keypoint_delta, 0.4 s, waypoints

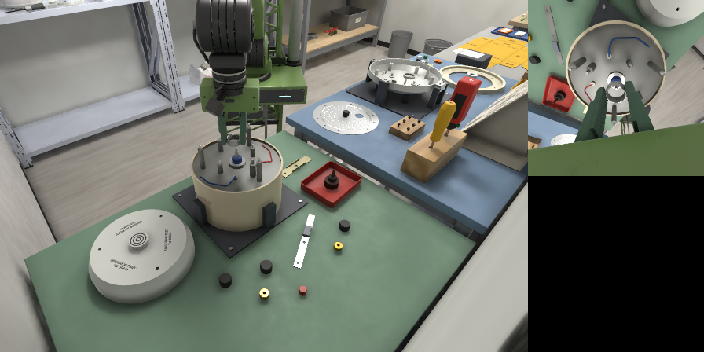R -64 397 569, 0 100 -1, -100 0 1, 30. Base. Camera 585, 0 66 75, 100 0 0

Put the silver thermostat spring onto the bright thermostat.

R503537511496500502505500502 B500500499
